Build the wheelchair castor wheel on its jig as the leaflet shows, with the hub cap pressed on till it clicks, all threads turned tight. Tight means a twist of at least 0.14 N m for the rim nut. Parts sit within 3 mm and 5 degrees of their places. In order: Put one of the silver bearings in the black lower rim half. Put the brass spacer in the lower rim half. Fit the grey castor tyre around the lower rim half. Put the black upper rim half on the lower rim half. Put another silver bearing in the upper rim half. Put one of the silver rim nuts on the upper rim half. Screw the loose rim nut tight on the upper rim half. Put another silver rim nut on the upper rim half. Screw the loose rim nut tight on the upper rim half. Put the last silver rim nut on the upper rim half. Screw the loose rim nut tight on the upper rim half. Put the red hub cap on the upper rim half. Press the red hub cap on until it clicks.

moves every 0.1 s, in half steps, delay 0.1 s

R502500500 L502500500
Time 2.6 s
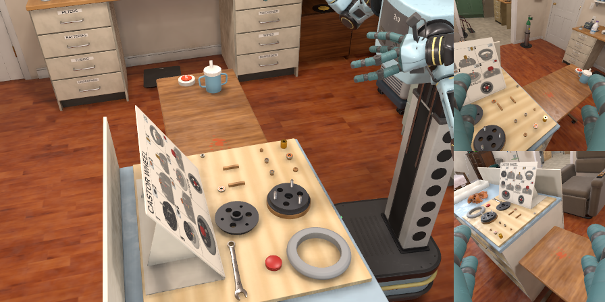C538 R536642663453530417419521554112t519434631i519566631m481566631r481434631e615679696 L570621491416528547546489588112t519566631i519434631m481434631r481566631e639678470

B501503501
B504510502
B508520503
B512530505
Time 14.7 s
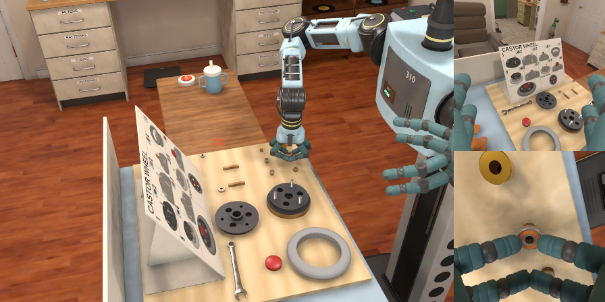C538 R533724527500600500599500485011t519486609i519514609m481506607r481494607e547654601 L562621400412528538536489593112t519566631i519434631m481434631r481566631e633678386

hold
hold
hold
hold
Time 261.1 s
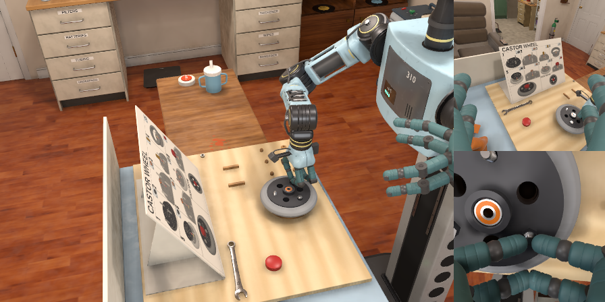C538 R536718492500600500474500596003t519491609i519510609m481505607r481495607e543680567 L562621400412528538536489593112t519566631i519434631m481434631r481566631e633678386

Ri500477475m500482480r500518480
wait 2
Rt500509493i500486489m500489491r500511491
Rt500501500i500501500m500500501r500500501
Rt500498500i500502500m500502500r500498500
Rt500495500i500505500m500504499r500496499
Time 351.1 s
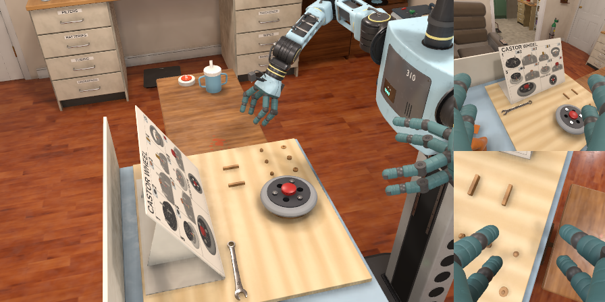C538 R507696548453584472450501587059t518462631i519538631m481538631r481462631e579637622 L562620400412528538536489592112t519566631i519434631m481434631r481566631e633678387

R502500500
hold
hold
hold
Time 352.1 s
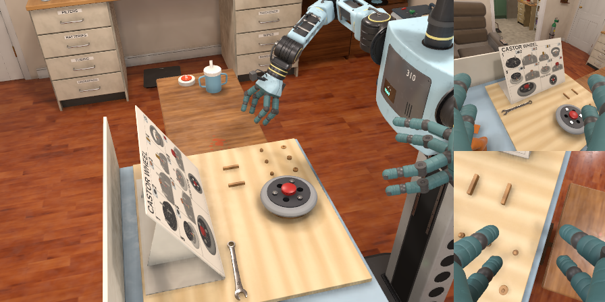C538 R508696548453584473450500587059t518462631i519538631m481538631r481462631e580637623 L562621400412528538536489593112t519566631i519434631m481434631r481566631e633678387

done
